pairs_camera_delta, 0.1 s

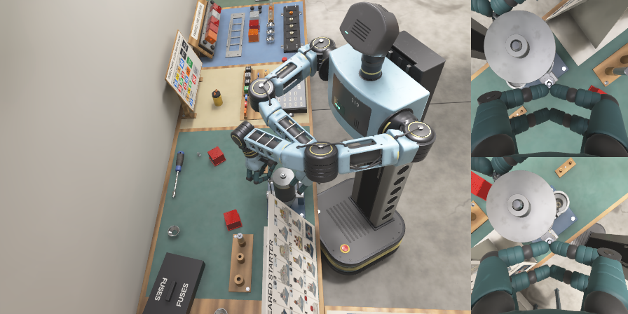R 239 92 1348, -8 41 91, 66 -66 35, 0, tips 19 -8 109, 19 9 109, -19 6 108, -19 -5 108. L 111 78 1385, 38 70 61, -67 66 -34, 0, tips 19 8 109, 19 -9 109, -19 -6 108, -19 6 107. Base. Camera 2124, -16 -58 -80

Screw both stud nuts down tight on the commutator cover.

R: position x=+3 y=-3 z=+2 rotation rx=-1.9 ry=-7.2 rz=-10.0 grip=-1 thumb thumb_x=+0 thumb_y=+1 thumb_z=-1 index index_x=+0 index_y=-2 index_z=-1 middle middle_x=+0 middle_y=-1 middle_z=-1 ring ring_x=+0 ring_y=+1 ring_z=-1 | L: position x=-3 y=+3 z=-1 rotation rx=-1.9 ry=-6.9 rz=-9.6 grip=-1 thumb thumb_x=+0 thumb_y=-1 thumb_z=-1 index index_x=+0 index_y=+2 index_z=-1 middle middle_x=+0 middle_y=+1 middle_z=-1 ring ring_x=+0 ring_y=-1 ring_z=-1 | base forward=+0 left=+0 turn_left=+0.0
